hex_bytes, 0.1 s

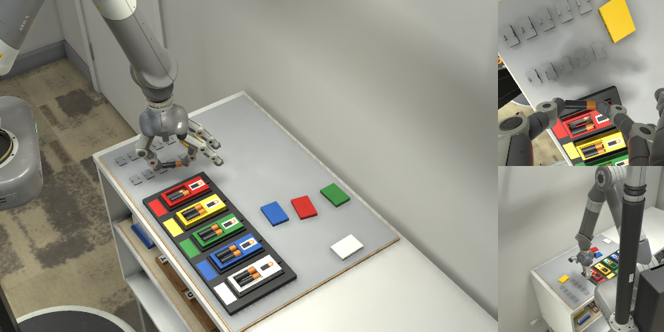R -215 1162 1240, 4 100 1, 99 -4 15, 46, tips 0 -36 176, 30 113 166, 0 33 178, -30 113 166. Base. Camera 1248, -2 69 72, 100 2 0

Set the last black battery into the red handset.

71B7DA81B80380C667CB4800800800800800800800800800800800800800800800
